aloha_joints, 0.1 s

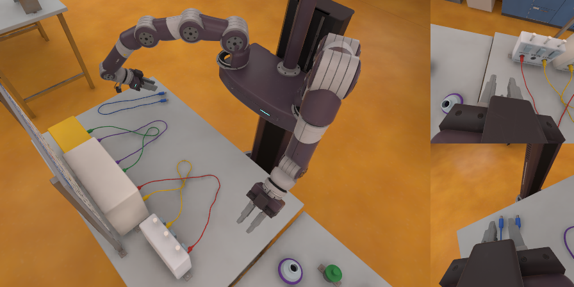R joints 44 78 9 52 161 -88 -17, 274 -495 79, -73 24 -64, 31 95 1, 28. L joints 23 20 39 116 -25 -42 4, 474 290 185, 74 0 -68, 0 -100 0, 28. Torso joints 778. Base. Camera 745 423 966, -42 -42 -80, -73 68 2
[0.393, 0.346, 0.681, 2.017, -0.438, -0.738, 0.061, 0.29, 0.763, 1.369, 0.154, 0.904, 2.804, -1.542, -0.292, 0.30, 0.778, 0.000, 0.000, 0.000]

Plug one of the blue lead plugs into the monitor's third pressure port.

[0.393, 0.347, 0.681, 2.016, -0.437, -0.738, 0.061, 0.29, 0.791, 1.411, 0.138, 0.864, 2.816, -1.558, -0.288, 0.30, 0.778, 0.000, 0.000, 0.000]
